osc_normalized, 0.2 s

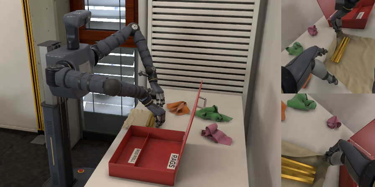R 560 53 849, 1 3 -100, 100 3 1, 0, tips 15 41 125, 22 51 126, 4 49 126, -12 47 122, -28 49 109. L 454 265 878, -14 -24 -96, -86 51 0, 96, tips 15 12 123, 21 -106 124, 4 -107 125, -13 -107 122, -28 -104 102. Base. Camera 1031 -1624 1747, -31 87 -38, 94 33 0

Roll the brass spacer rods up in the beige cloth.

[-0.033, -0.003, 0.045, 0.021, 0.012, 0.024, 1.00, 0.000, 0.000, 0.000, 0.000, 0.000, 0.000, 0.000, 0.000, 0.000, 0.000, 0.000, 0.000, 0.000, 0.000, 0.000, 0.000, 0.000, 0.000, 0.000, 0.000, 0.000, -1.00, 0.000, 0.000, 0.000, 0.000, 0.000, 0.000, 0.000, 0.000, 0.000, 0.000, 0.000, 0.000, 0.000, 0.000, 0.000, 0.000, 0.000, 0.000]
